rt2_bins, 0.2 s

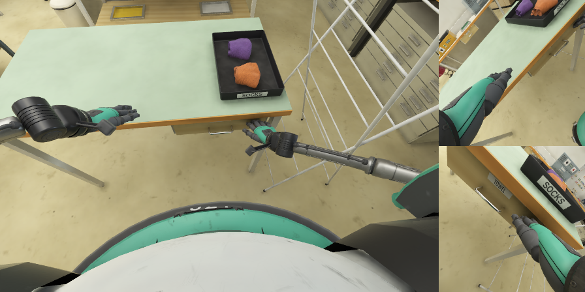R 410 -197 702, 1 0 -100, 99 15 1, 27, tips 56 104 74, 27 143 97, 5 149 103, -18 145 97, -40 123 85. L 381 256 891, -10 2 -99, -97 23 11, 28, tips 56 -104 74, 26 -141 101, 4 -153 102, -18 -145 98, -40 -123 85. Base. Head -6 60. Camera 82 -7 1366, 45 -5 -89, -10 -100 0

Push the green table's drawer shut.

0 129 128 128 128 128 128 166 128 128 128 128 128 128 128 129 128 128 128 128 128 128 128 128 128 128 128 128 128 180 128 128 128 128 128 128 128 128 128 128 128 128 128 128 128 128 128 128 128 128
